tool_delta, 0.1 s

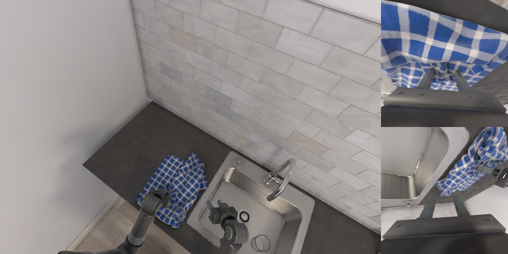R 164 948 218, -25 71 66, -96 -24 -11, 46. L -78 1071 285, 18 89 43, -93 2 36, 52. Camera 1267, 5 83 56, 100 -6 0

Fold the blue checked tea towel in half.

R500500500500500500500 L503500505500500500500
